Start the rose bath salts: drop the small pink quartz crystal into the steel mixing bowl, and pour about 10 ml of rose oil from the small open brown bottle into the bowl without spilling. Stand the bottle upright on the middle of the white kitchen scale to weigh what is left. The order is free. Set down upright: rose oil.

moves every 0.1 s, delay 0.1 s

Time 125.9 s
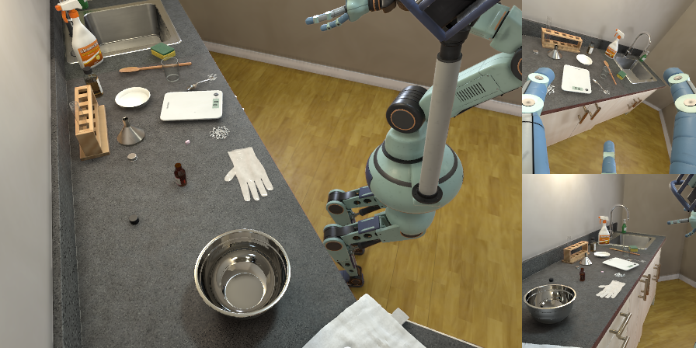C546 R542614526410530533536503593142t500418647i571541647m429541647e667613454

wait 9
R499501500t500501500i499500500m501500500
R496505499501498498500t500505500i496498500m504498500
R491510498502496496500t500510500i491495500m509495500
R483518495503494494500t500507502i491495503m509495503
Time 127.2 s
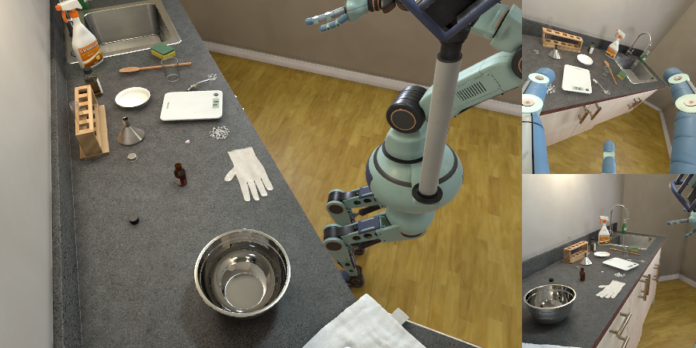C546 R541615525410531532534501594141t500421647i568539647m432539647e668611458

R477525493504492492500t500502500i498499500m502499500
R472530492505490490500t500507499i498499499m502499499
R469532491506489488500i494496498m506496498
R468531490506489488500t500508499i493495499m507496499
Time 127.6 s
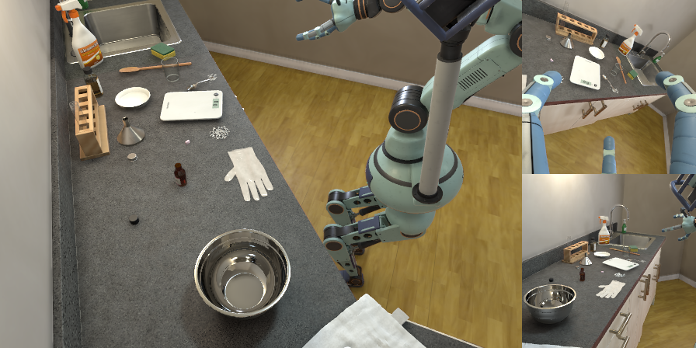C546 R530627522412541523521492597125t500430647i562536647m438536647e665602477

R468532490505488488500t500508500i491495500m509495500
R468532490505489489500t500507500i491495500m509494500
R467532488506489488500t500506500i490494500m510494500
R467531488506489488500t500505500i491495500m509495500
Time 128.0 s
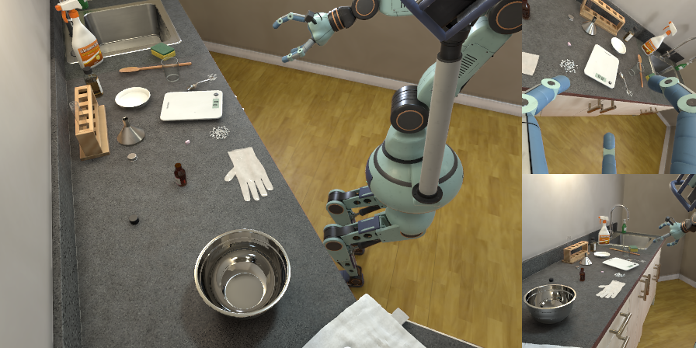C546 R516641518418556512502481598103t500440647i551529647m449529647e649594489

R466532488505488489500t500506500i493496500m507496500
R465532488504489489500t500507500m504498500
R465531488505490489500t500508500i492495497m508495497
R464530487505490489500t500508500i490495494m510494494
